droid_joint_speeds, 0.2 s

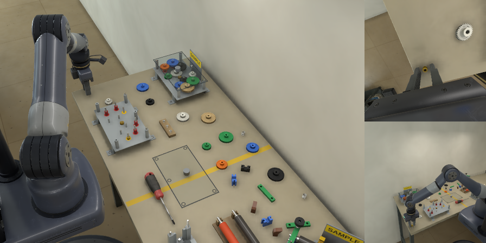R joints -67 65 59 0 57 67, 284 536 835, -1 -1 -100, 1 -100 1, 26. Torso joints 534. Base. Camera 78 -800 1907, 31 65 -70, 90 -44 -1

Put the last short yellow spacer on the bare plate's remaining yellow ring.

[0.00, 0.00, -0.01, 0.00, 0.01, 0.00, 1.00, 0.000, 0.000, 0.000, 0.00]
